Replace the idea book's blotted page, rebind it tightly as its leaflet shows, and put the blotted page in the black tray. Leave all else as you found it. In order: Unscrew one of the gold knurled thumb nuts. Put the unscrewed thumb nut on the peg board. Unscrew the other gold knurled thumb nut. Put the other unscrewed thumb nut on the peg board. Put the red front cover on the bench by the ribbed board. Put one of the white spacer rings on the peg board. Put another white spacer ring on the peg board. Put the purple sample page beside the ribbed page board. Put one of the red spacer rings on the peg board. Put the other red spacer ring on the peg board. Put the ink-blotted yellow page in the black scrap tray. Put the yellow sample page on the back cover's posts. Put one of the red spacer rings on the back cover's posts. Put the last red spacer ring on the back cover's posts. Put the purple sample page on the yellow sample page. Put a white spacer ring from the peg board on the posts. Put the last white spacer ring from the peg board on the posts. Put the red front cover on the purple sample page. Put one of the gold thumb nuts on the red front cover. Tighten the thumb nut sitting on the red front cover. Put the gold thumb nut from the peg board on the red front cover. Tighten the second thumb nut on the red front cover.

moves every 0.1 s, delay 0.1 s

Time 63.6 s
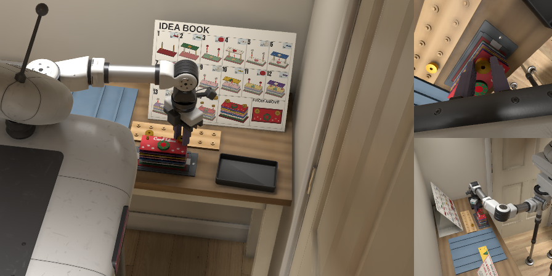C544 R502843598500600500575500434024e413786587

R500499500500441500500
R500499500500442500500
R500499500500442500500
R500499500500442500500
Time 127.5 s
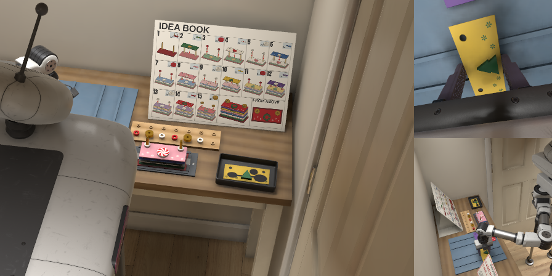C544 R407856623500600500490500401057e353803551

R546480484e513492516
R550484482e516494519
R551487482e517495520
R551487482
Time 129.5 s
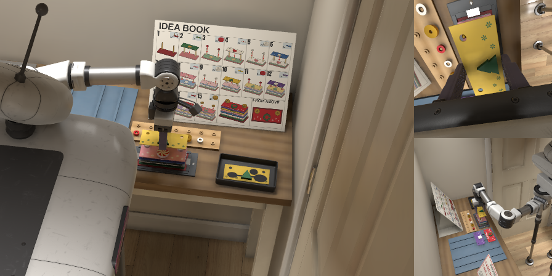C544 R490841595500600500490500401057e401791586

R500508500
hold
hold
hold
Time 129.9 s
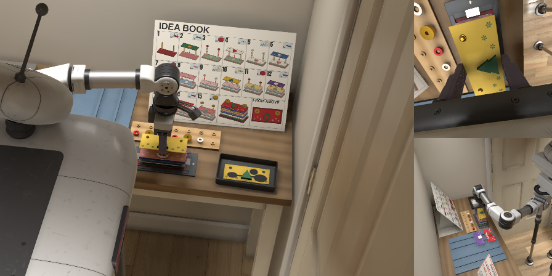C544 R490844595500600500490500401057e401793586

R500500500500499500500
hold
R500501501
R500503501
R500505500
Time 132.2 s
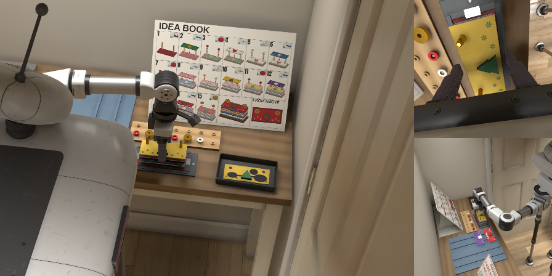C544 R490851595500600500491500400070e401796586

R500493500
R500485500500500500460
R500478499500500500460
R500474501500500500460
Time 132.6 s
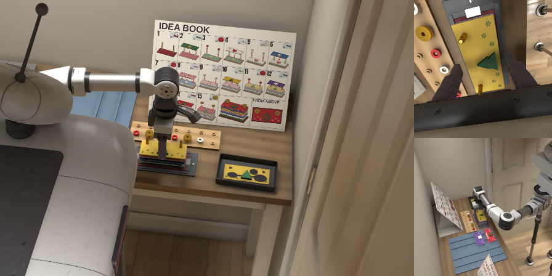C544 R490847595500600500491500400070e401794586

R504472511
R509473523
R513484536500500500471
R516497544
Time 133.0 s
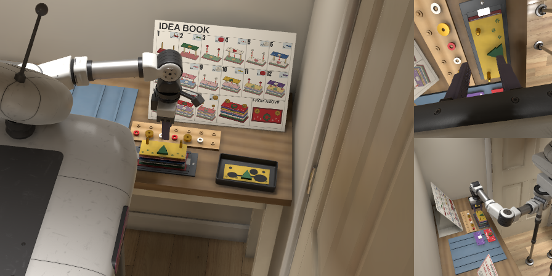C544 R492836601500600500491500400036e403789586

R514517540
R511533530
R506539517
R502534507
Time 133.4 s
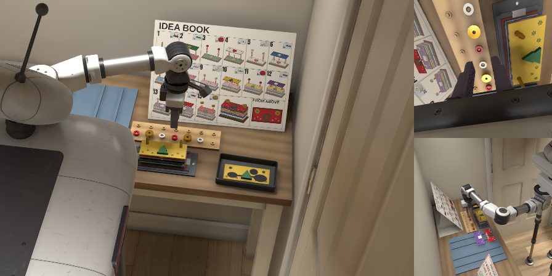C544 R498844616500600499491499400028e412791588

R500525501
R500518500
R500510500
hold
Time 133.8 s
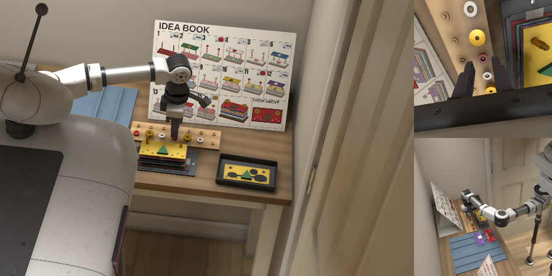C544 R498853617500600500491500400028e412797589

hold
hold
R501506500
R501513500e502509501
R500514500e501512501
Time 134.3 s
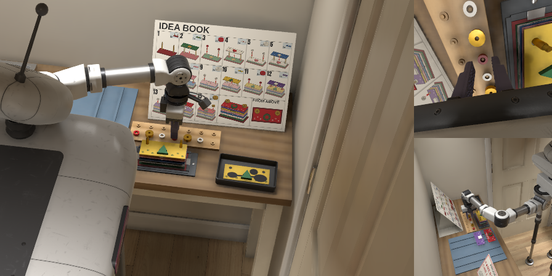C544 R498854616500600500491500400028e412797589

R500510501e499507500
R500505500e500501500
R500502500e500500500
hold
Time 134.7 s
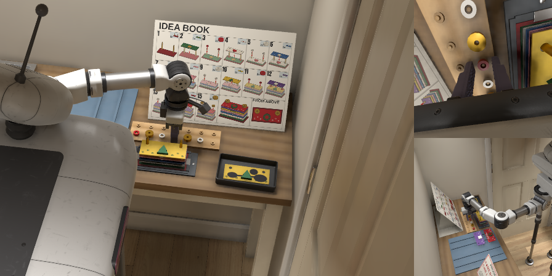C544 R498859616500600500491500400028e412801589

R500500500500500500483
hold
R500500500
hold
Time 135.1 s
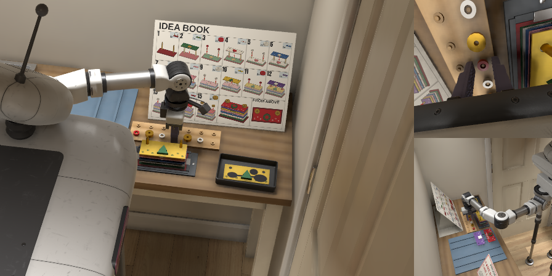C544 R498859616500600500491500400028e412800589

hold
hold
R500500500500500500493
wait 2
R500492500
R500483500
R501475497
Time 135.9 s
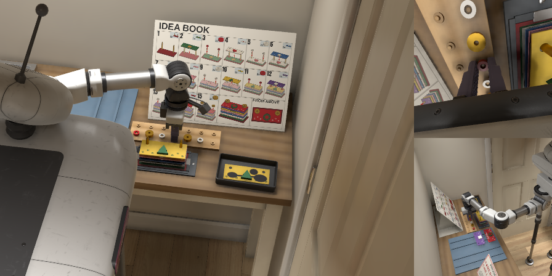C544 R498858616500600500491500400017e412800589

R502472492
R504469483
R506468474
R507472468
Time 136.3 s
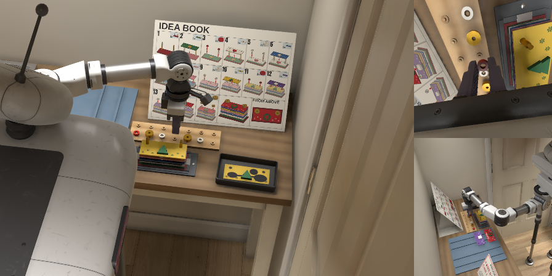C544 R499847613500600500491500400017e412794589

R508478467
R507487471
R505495478
R503504488
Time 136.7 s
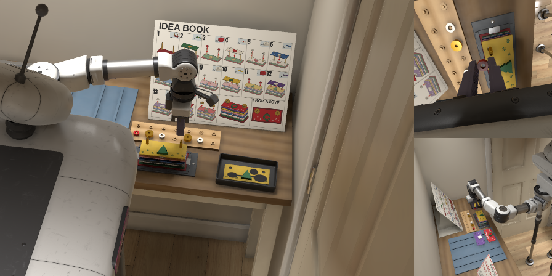C544 R502837601500600500491500400017e413788588

R501509496
R500512500
R500512500
R500510500
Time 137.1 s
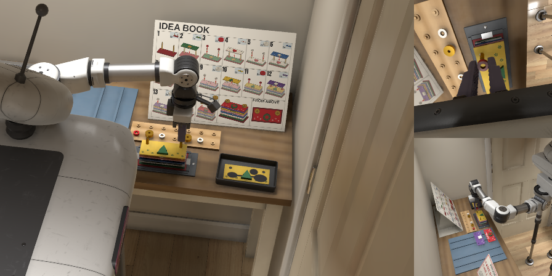C544 R503840598500600500491500400017e413790588

R500507500
R500504501
hold
hold
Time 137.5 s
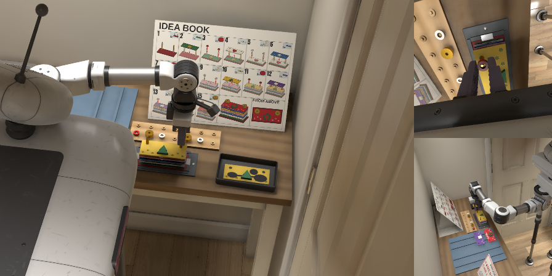C544 R503843597500600500491500400017e413791588

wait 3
R500501501
R500503501
R500505500
R500506500
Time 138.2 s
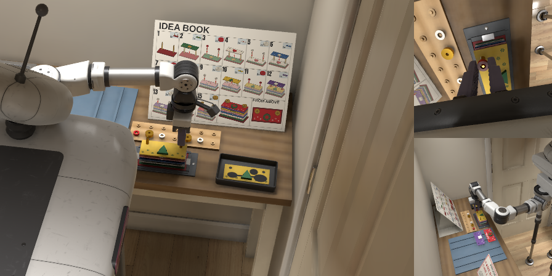C544 R503844598500600500491500400017e413791588

R500506500
R500506500
R500506500
R500505500e500506501
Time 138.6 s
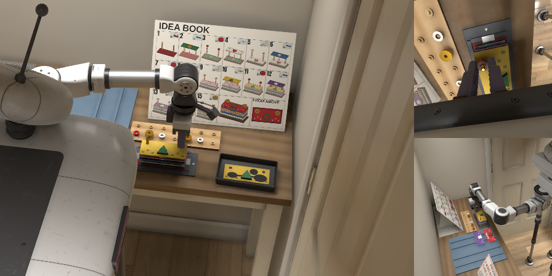C544 R503846598500600500491500400017e413793588

R500505500
R500505500
R500505500
hold
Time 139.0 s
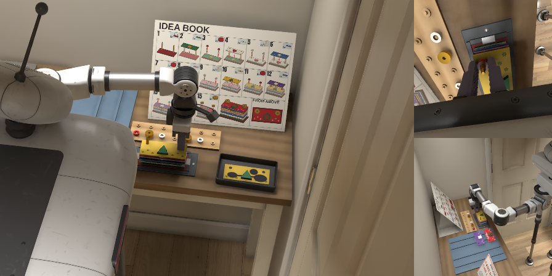C544 R503849598500600500491500400017e413794589

hold
hold
R500500500500500500511
hold
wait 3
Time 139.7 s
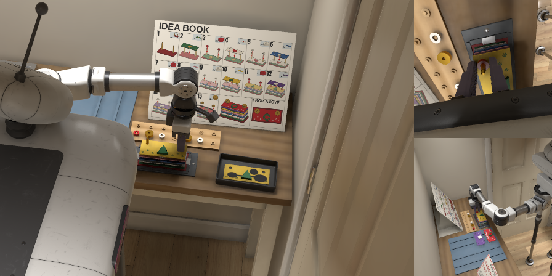C544 R503849598500600500491500400028e413795589

hold
R500491500
R500476500
R493472504
R481481512
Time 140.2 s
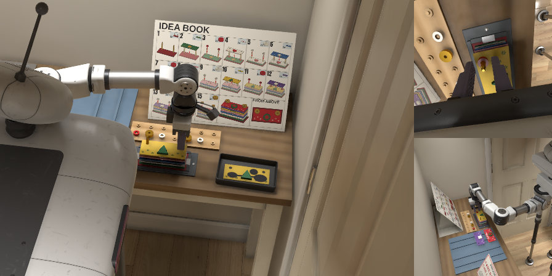C544 R503845598500600500491500400028e413793589

R469493521
R461499526
R457503528
R456508529
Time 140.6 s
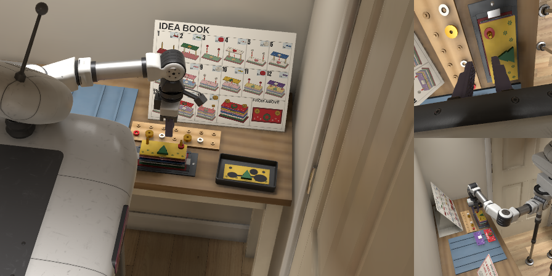C544 R492840605500600500491500400028e404791586

R458515528
R461522525
R470526519
R482527512
